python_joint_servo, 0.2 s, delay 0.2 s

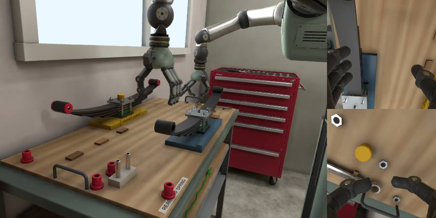R joints 93 50 -115 102 -67 -2 108, 497 -297 77, -1 0 -100, 84 54 -1, 27, tips 0 -23 128, 23 102 129, 0 21 131, -23 102 129. L joints 116 58 -124 118 -74 7 -33, 456 318 190, -1 1 -100, 100 0 -1, 93, tips 0 56 145, 23 -54 147, 0 -54 147, -23 -54 147. Torso joints 807. Base. Camera 150 967 343, 39 -89 -26, -91 -41 5
right.servo_j([1.620, 0.872, -2.008, 1.777, -1.175, -0.043, 1.885])
right.gripper.move(0.027)
right.move_thumb(0.000, -0.023, 0.128)
right.move_index(0.023, 0.102, 0.129)
right.move_middle(0.000, 0.021, 0.131)
right.move_ring(-0.023, 0.102, 0.129)
left.servo_j([2.022, 1.005, -2.158, 2.054, -1.292, 0.116, -0.578])
left.gripper.move(0.093)
left.move_thumb(0.000, 0.056, 0.145)
left.move_index(0.023, -0.054, 0.147)
left.move_middle(0.000, -0.054, 0.147)
left.move_ring(-0.023, -0.054, 0.147)
torso.move(0.807)
base.move(0.000, 0.000, 0.000)

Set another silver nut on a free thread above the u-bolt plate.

right.servo_j([1.572, 0.856, -2.016, 1.738, -1.139, -0.071, 1.873])
right.move_index(0.023, 0.102, 0.130)
right.move_middle(0.000, 0.021, 0.130)
left.servo_j([2.022, 1.005, -2.158, 2.055, -1.292, 0.116, -0.577])
left.move_thumb(0.000, 0.057, 0.145)
